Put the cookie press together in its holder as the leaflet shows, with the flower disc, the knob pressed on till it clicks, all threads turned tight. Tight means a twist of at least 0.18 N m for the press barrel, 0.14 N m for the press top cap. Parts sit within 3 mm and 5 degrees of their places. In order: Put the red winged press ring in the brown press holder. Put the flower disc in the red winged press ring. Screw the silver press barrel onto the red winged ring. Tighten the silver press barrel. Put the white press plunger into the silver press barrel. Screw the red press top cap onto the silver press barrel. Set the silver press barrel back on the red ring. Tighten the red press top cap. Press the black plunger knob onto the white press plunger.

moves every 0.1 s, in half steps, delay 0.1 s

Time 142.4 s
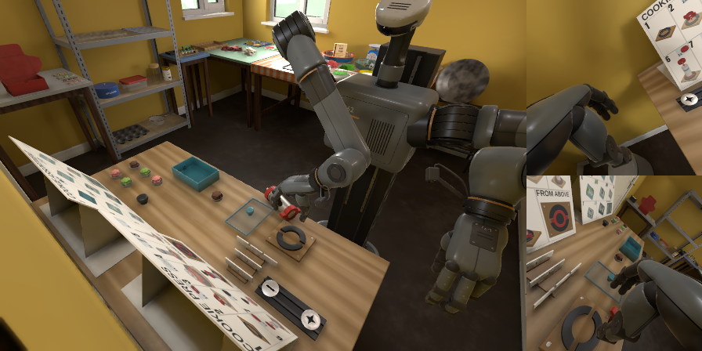C539 R521635372500600500416500554065t516506624i527587625m506587625r487540567e519535426 L580612308497600495549506587060t517492624i527415624m506416625r487460567e681562355

R499500502501414498500
R502500501499402497500e464480555
R502500501499398497500
R502502501501396496500
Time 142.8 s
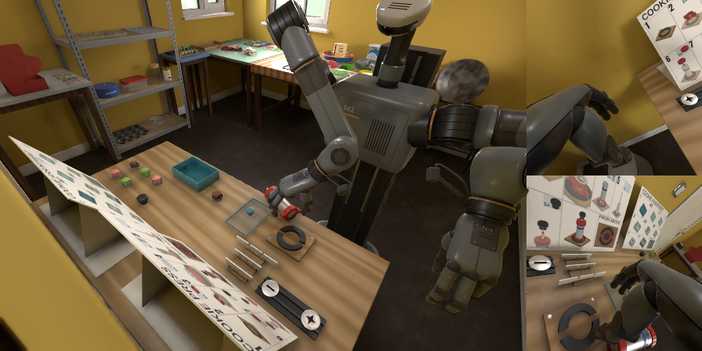C539 R522635372500600500400500493065t516506624i527587625m506587625r487540567e515530434 L581612308497600495549506587060t517492624i527415624m506416625r487460567e681562355

R503502502501394496500
R506502502501394496500e439510584
R506502502501394496500e423536590
R504500501499394494500e413560593
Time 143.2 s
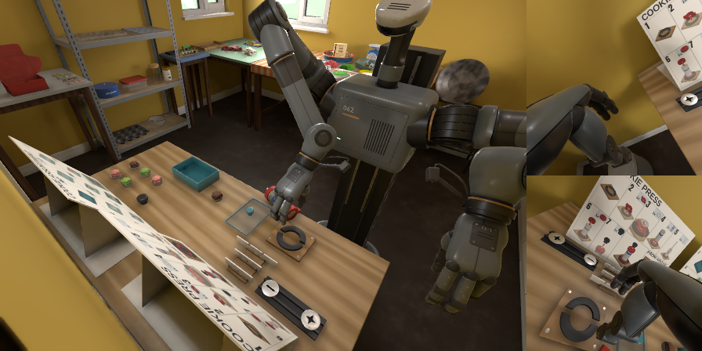C539 R522635372499600501435500424065t516506624i527587625m506587625r487540567e503530450 L580612308497600495549506587060t517492624i527415624m506416625r487460567e681563355

R502502501499396494500e429562585
R499500502499406497500e463536560
R498500499499422497500
R501500498501436496500
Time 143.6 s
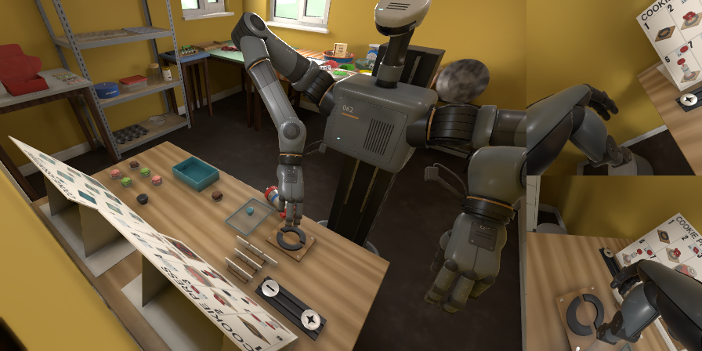C539 R522635373499600501501501400065t516506624i527587625m506587625r487540567e490540466 L580612309497600494549506587060t517492624i527415624m506416625r487460567e681562355

R500500500501444496500
R488496492497460501500e558442462
R490496493498476503500e502498494
R505502506503480499500e461538517
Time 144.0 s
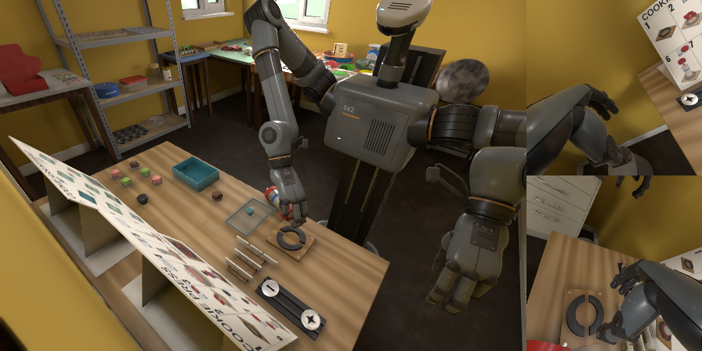C539 R521634371499600499536499407065t516506624i527587625m506587625r487540567e499530462 L581612308497600494549506587060t517492624i527415624m506416625r487460567e681562355

R505502511502480497500e458546522
R504500505501482498500e464542517
R503500499500484500500
R503498499500484500500
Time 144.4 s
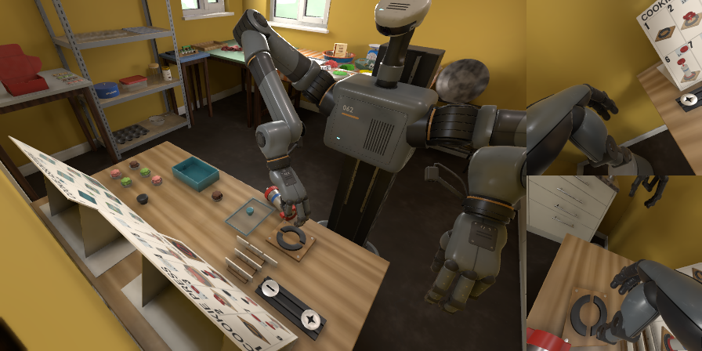C539 R522635373500600500548500412065t516506624i527587625m506587625r487540567e491538465 L580612308497600494549506587060t517492624i527415624m506416625r487460567e681562355

R500500500501484498500
R500500500501484498500
R500500500500484500500
R502500501500484500500
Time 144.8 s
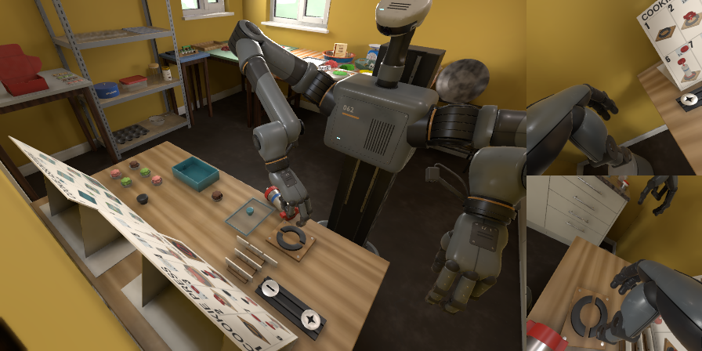C539 R522635372500600500558500418065t516506624i527587625m506587625r487540567e487545467 L580612308497600494549506587060t517492624i527415624m506416625r487460567e681562355

R502500501500484500500
R500498500500484500500
R500500500501464498500
R501500498499432497500e478556468
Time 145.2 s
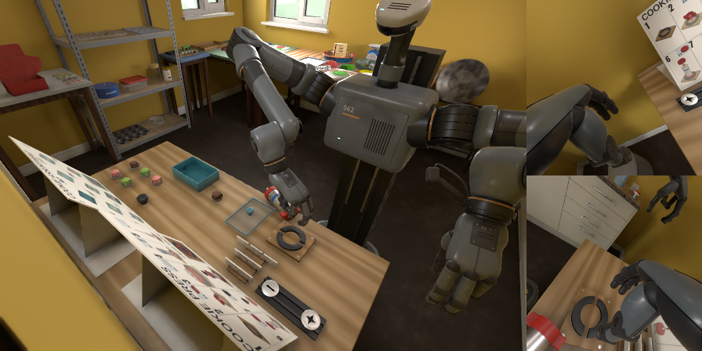C539 R522635373499600500568501427065t517506624i527587625m506587625r487540567e484550467 L580612308497600494549506587060t517492624i527415624m506416625r487460567e681562355

R501498498501412496500
R501496498501410496500e493550439
R500498500499430497500
R500498500500464500500
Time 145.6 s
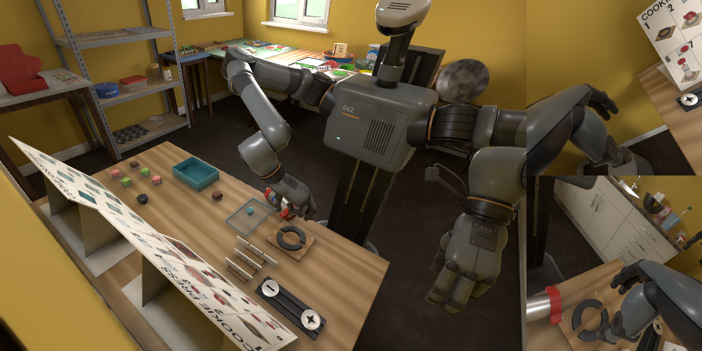C539 R522635373500600500598500479065t516506624i527587625m506587625r487540567e481561458 L580613308497600494549506587060t517492624i527415624m506416625r487460567e681562355

hold
R502500501
hold
Rt500505500i499494500m500495500
